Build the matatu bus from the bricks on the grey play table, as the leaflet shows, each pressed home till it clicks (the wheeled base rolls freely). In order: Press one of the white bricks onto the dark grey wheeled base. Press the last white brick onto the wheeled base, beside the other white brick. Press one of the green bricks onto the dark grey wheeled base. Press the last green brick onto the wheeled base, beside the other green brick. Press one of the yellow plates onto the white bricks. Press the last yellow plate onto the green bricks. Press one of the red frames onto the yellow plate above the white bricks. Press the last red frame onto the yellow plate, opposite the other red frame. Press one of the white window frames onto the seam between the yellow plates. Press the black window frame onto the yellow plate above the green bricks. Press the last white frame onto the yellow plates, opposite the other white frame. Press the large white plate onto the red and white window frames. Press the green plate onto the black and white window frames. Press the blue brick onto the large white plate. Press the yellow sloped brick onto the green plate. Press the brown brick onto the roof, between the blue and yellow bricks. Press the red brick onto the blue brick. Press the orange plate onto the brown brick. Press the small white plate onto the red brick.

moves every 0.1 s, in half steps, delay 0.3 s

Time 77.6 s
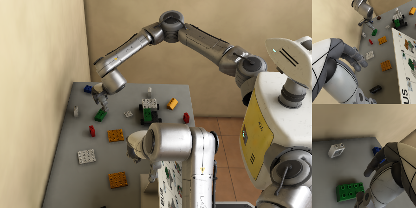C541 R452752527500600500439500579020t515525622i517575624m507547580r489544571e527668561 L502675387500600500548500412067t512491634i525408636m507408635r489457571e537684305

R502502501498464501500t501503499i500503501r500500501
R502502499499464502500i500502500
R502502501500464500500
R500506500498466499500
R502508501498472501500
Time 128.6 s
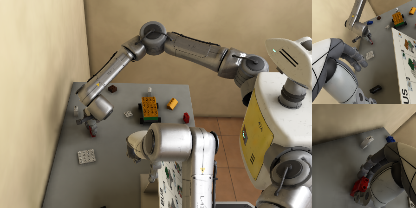C541 R446759499500600500457500590026t515528634i526570635m507571635r489543566e508666532 L502675387500600500548500412067t512491634i525408636m507408635r489457571e537684305

R546458533500506500500t501518495r500501497
R565466547500510500500t502520494i498489497m500491497r500501498
R575470554500512500500t502522493i498488496
R581472556500512500500t502522493r500502499
R583476557501514498500t502521494m499490496
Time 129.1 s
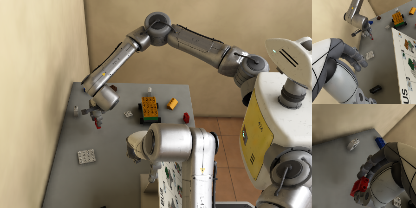C541 R454750504500600500461500592026t515528634i526570635m507571635r489545562e512659538 L502675387500600500548500412067t512491634i525408636m507408635r489457571e537684305

R583476557501514498500t502521494
R585478557501514498500t502521494
R584482559501514498500t502521494
R584488559501512498500t502521494e558484549
R584494559501512498500t502521494
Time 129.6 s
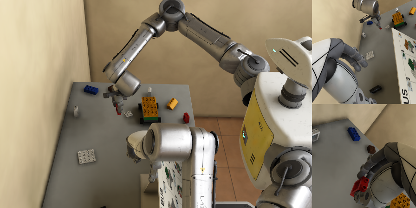C541 R475743519499600500472499596026t515528634i526570635m506571635r489547560e525652555 L502675387500600500548500412067t512491634i525408636m507408635r489457571e537684305

R584498559501514498500t502521494
R584500559501514498500t502521494
R579502556501512498500t502521494
R569504548500510500500t502521494
R549504532500508500500t502521494
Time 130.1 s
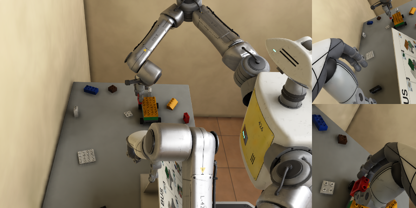C541 R498741535499600500484500599026t515528634i526570635m506571635r489547560e543648570 L502675387500600500548500412067t512491634i525408636m507408635r489457571e536684305

R530506518t502521494
R512504508t502521494
R504500501t501521494
Rt501521494
Rt501521494
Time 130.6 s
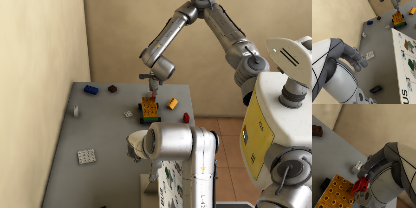C541 R511742545499600500490500600026t515528634i526570635m506571635r489547560e558649578 L502675387500600500548500412067t512491634i525408636m507408635r489457571e536684305

Rt501521494
R502500499t501521494
R504500499t501521494
R504504499t501521494
R502506499t501521494
R502506499t501521494
R502504501t501521494
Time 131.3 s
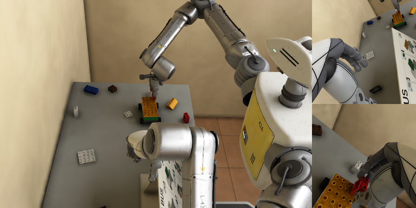C541 R512742545499600500490500600026t515528634i526570635m506571635r489547560e558649578 L502675387500600500548500412067t512491634i525408636m507408635r489457571e536684305

Rt501521494m500491497
R504500499t501521494
R502500499t501521494
R498500499t501521494
Rt501521494
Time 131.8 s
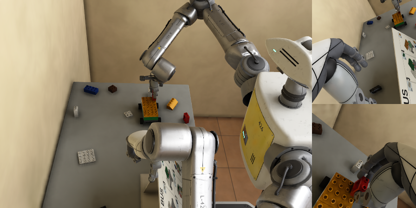C541 R512744545499600500490500600026t515528634i526570635m506571635r489547560e557649578 L502675387500600500548500412067t512491634i525408636m507408635r489457571e536684305

R502500499t501521494
R504504499t501521494
R502508499t501521494
R502510501t501521494
R502510501t501521494
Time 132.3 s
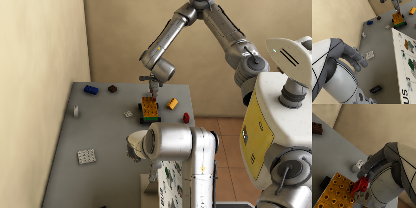C541 R511744545499600500490500600026t515528634i526570635m507571635r489547560e557650578 L502675387500600500548500412067t512491634i525408636m507408635r489457571e536684305

R502508501t501521494
Rt501521494
R502504501t501521494
R502498501t501521494
Rt501521494
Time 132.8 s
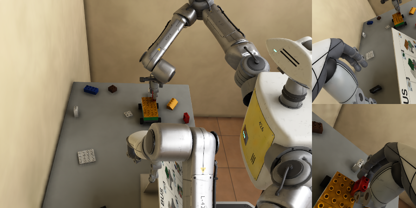C541 R512745545499600500490499600026t515528634i526570635m507571635r489547560e556650578 L503675387500600500548500412067t512491634i525408636m507408635r489457571e536684305

Rt501522494
Rt501522494
Rt501522494
Rt501522494
Rt501516496i499491498m500493498
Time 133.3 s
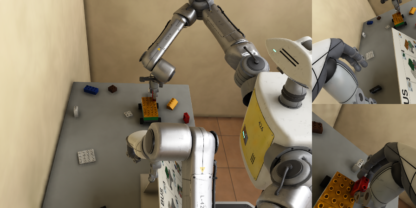C541 R512745545499600500490500600026t515528634i526570635m507571635r489547560e557650578 L502675387500600500548500412067t512491634i525408636m507408635r489457571e536684305

Rt500506499i500497499m500498499
Rt500499500i500501500m500501500
R502500501
Rt500499500i499501500m500501500
Rm500501500
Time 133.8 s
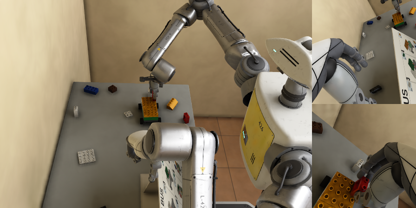C541 R512745545499600500490500600027t515528634i526570635m507571635r489547560e557650578 L502675387500600500548500412067t512491634i525408636m507408635r489457571e536684305

Rt500498500i500503500m500503500
Rt499494500i500509500m500507500r500499503
Rt499493500i500509500m500507500r500499506
Rt499496500i500506500
Rt500499500r500499506
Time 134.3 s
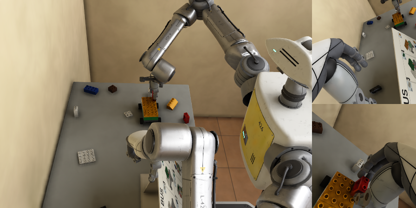C541 R512745545499600500490500600031t514526634i526572635m507573635r489547560e557650578 L502675387500600500548500412067t512491634i525408636m507408635r489457571e536684305

Rt500501500r500498505
R502494499r500498504
R502478499
R502460499r500500501e513482500
R502450499e515480498
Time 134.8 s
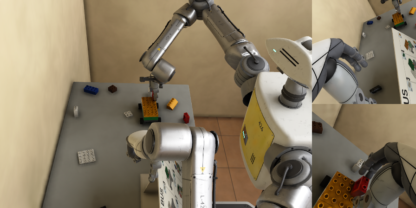C541 R512745545499600500490500600044t514520634i526581635m507580635r489545569e557650578 L502675387500600500548500412067t512491634i525408636m507408635r489457571e536684305

R502452499e516486501
R502472501e507492498
R500490500
hold
hold
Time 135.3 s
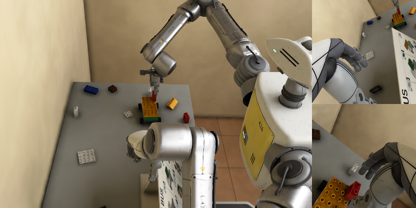C541 R512737545499600500490500600044t514521634i526581635m507580635r489544571e561646579 L502675387500600500548500412067t512491634i525408636m507408635r489457571e536684305

hold
B495494500
B486484500
B476473501
B469465501
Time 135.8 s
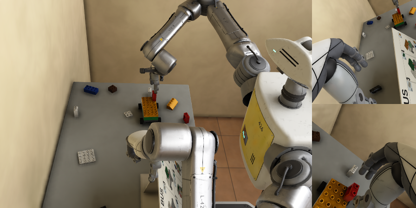C541 R512735545499600500490500600044t514521634i526581635m507580635r489544571e562645579 L502675387500600500548500412067t512491634i525408636m507408635r489457571e536684305

R506500506500500500500 B464459501
B461456501
R498500499 B461456501
B465460501
B471466501
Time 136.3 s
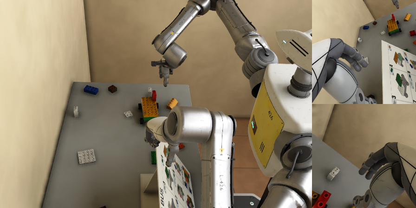C541 R522734557499600500490499600044t514521634i526581635m507580635r489544571e574645594 L514675400500600500548500412067t512491634i525408636m507408635r489457571e549684320

B479475501
B488486500
hold
hold
hold
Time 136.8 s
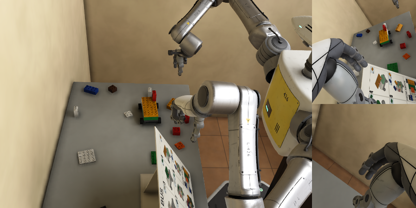C541 R540735580499600500490500599044t514521634i526581635m507580635r489544571e590646614 L532675422500600499548499412067t512491634i525408636m507408635r489457571e567684341

hold
hold
hold
hold
hold
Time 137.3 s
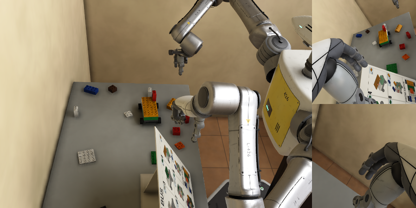C541 R541735581500600501490499599044t514521634i526581635m507580635r489544571e591645615 L533676423500600500548500412067t512491634i525408636m507408635r489457571e567684342

R503502484500498500500t500497500i500503500m500504500
R506508466500496500500t499496500i500504500m500505500
R510514440500494500500
R512520420500492500500
R514524408500490500500
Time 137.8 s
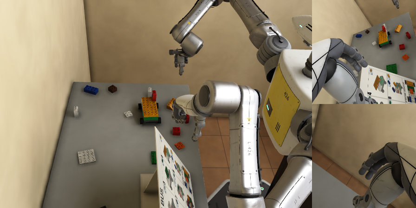C541 R541735580500600501489499599045t514520634i526581635m507581635r489544571e590646615 L533675423500600500548500412067t512491634i525408636m507408635r489457571e567684342

R514524402500490500500e398516437
R514524400498490499500e398518424
R517526398499488497500
R516526400499488497500
R515526404498490499500
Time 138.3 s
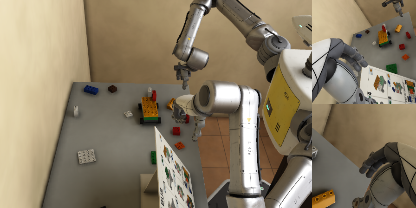C541 R544740562499600501482499598052t513517634i526585635m507585635r489544571e569649603 L533675423500600499548500412067t512491634i525408636m507408635r489457571e567684342

R513528412498490499500
R511528424498492499500
R510522449498494499500
R506518475
R503510490e493504489
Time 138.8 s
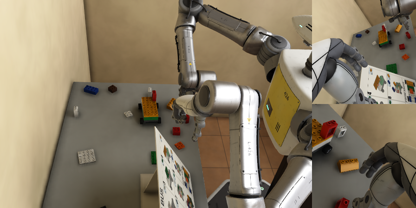C541 R548748533500600501472499596052t513517634i526585635m507585635r489544571e544658579 L533675423500600499548500412067t512491634i525408636m507408635r489457571e567684342

R503502499
hold
hold
hold
hold
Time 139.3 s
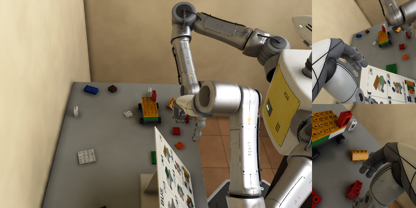C541 R549753525500600500469500595052t513517634i526585635m507585635r489544571e539663570 L533675423500600500548500412067t512491634i525408636m507408635r489457571e568684342

R501498503
hold
R501500503
hold
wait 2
R504514501499500502500t501505500i500496500m500497500
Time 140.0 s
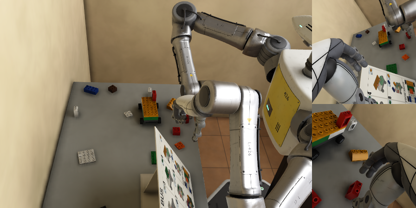C541 R549752525500600500469500595052t513517634i526585635m507585635r489544571e539662571 L533675423500600500548500412067t512491634i525408636m507408635r489457571e568684342

R504528501t501506500i500495500m500495500
R502530501t501506500i500495500
R502522501t501504500i500495500m500496500
R502514501t501504500i500495500m500496500
Ri500495500m500496500
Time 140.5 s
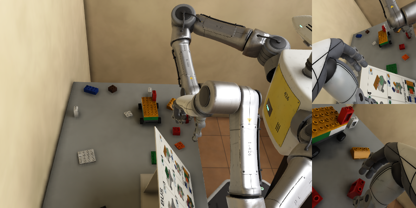C541 R549756525500600500469500595044t514521634i526581635m507582635r489544571e539665570 L533675423500600500548500412067t512491634i525408636m507408635r489457571e568684342

R502500501t501504500i500495500m500496500
Rt501504500i500495500m500496500
Rt501504500i500495500m500496500
Rt500499500i500499500m500496500
Rm500496500
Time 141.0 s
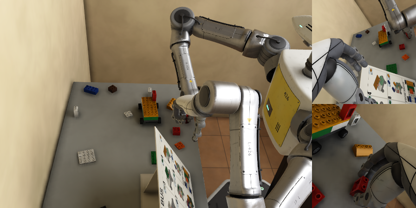C541 R549759525500600500469500595032t515527634i526573635m507576635r489544571e538668569 L533675423500600500548500412067t512491634i525408636m507408635r489457571e568684342

Rm500499500
Rt501511498i499495499m500498499r500500499
Rt502520496i499491498m500495498r500500497
Rt502518496m500494498
Rt501517496i499490498m500493498r500500497
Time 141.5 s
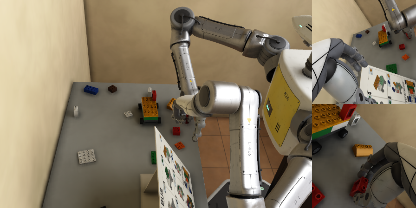C541 R549759525500600500469500595030t514526634i526572636m507572635r489544571e538668569 L533675423500600500548500412067t512491634i525408636m507408635r489457571e568684342

R502498501t501517495i498489497m500492497r500500497
R502488501t501517495r500500497
R501474503t501518495r500500497
R492454504t501518495i498489497m499492497r500501497
R481436507500502500500t502519495r500501497
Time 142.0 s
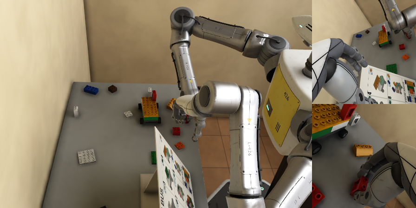C541 R549759525500600500469500595026t515529634i526571636m507572635r489544566e538668569 L533675423500600500548500412067t512491634i525408636m507408635r489457571e568684342

R468422515500506500500t502519495r500501497
R454418521500510500500t502521494i498488497m500491497e535416530
R442422524500510500500t502522493i498487496r500501498e537414522
R433434525499510502500t502523493e535438521
R422456530499510502500t502523493r500501499
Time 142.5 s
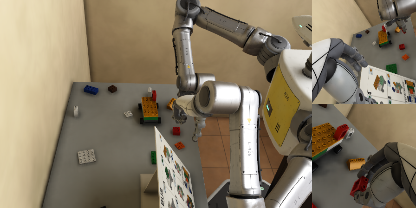C541 R543743527500600500472500596026t515529634i526571636m506571635r489545562e542657575 L533675423500600500548500412067t512491634i525408636m507408635r489457571e568684342

R410476535502510501500t502523493m500490496
R405492537502510501500t502522493
R405498537501510503500t502522493
R409502537501510503500t502523493
R419504531501510503500t502523493
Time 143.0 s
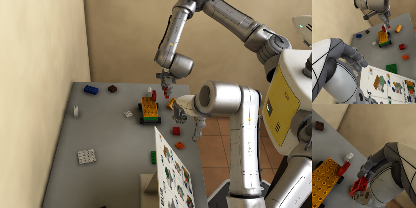C541 R522731535500600500481500598026t515529634i526571636m507571635r489546560e550643581 L533675423500600500548500412067t512491634i525408636m507408635r489457571e568684342

R443506522t502523493
R466508515499502504500t501523493
R486506506t501523493
Rt501523493
Rt501523493
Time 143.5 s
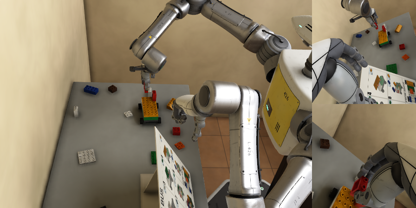C541 R501731543500600500489500599026t515529634i526571636m507571635r489546560e549646581 L533675423500600500548500412067t512491634i525408636m507408635r489457571e568684342

Rt501523493
Rt501523493
Rt501523493
R502502501502502501500t501523493
R502508501t501523493
R502518501t501523493
R504526501499502502500t501523493m499491497
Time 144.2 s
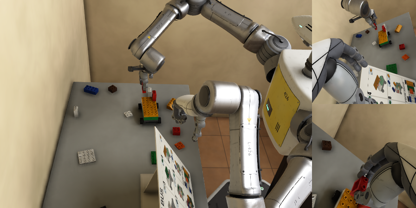C541 R500732543499600500489500599026t515529634i526571636m507571635r489546560e549647581 L533675423500600500548500412067t512491634i525408636m507408635r489457571e568684342

R504532501t501523493
R502536501499502502500t501523493
R502530501t501522493
R504520501500502500500t501522493
R504512501t501522493
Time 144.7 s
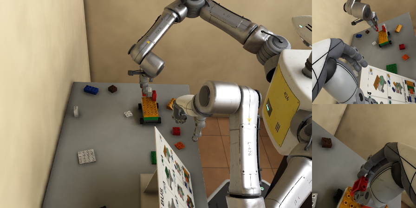C541 R500738543498600501491499600026t515529634i526571636m507571635r489546560e547650580 L533675423500600500548500412067t512491634i525408636m507408635r489457571e568684342

Rt501522493
Rt501522493
Rt501522493
Rt501522493
R500498500t501522493
